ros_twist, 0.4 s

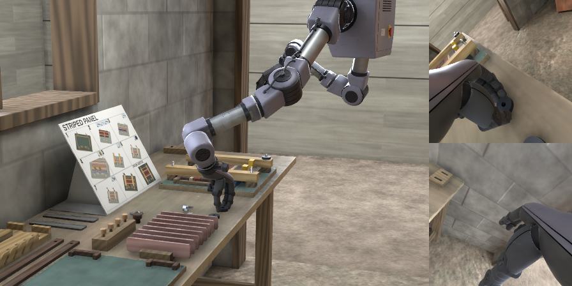R 480 -339 237, 0 0 -100, 100 0 0, 96, tips 15 -12 123, 26 105 124, 5 106 125, -16 106 122, -40 102 103. L 227 614 15, 0 0 -100, 9 100 0, 24, tips 15 -27 124, 22 -67 125, 5 -65 125, -11 -40 64, -27 -37 58. Base. Camera -630 2303 597, 46 -87 -20, -88 -47 1

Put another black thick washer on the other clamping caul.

right_twist: {linear: {x: 0.000, y: 0.000, z: 0.000}, angular: {x: 0.00, y: 0.00, z: 0.00}}
right_gripper: {position: 0.096}
right_thumb: {thumb_x: 0.000, thumb_y: 0.000, thumb_z: 0.000}
right_index: {index_x: 0.000, index_y: 0.000, index_z: 0.000}
right_middle: {middle_x: 0.000, middle_y: 0.000, middle_z: 0.000}
right_ring: {ring_x: 0.000, ring_y: 0.000, ring_z: 0.000}
right_little: {little_x: 0.000, little_y: 0.000, little_z: 0.000}
left_twist: {linear: {x: 0.001, y: 0.003, z: 0.098}, angular: {x: 0.00, y: 0.00, z: 0.00}}
left_gripper: {position: 0.008}
left_thumb: {thumb_x: 0.000, thumb_y: -0.003, thumb_z: -0.001}
left_index: {index_x: -0.002, index_y: 0.007, index_z: -0.002}
left_middle: {middle_x: 0.000, middle_y: 0.006, middle_z: 0.000}
left_ring: {ring_x: 0.000, ring_y: 0.000, ring_z: -0.008}
left_little: {little_x: 0.000, little_y: 0.000, little_z: -0.006}
cmd_vel: {linear: {x: 0.000, y: 0.000}, angular: {z: 0.000}}
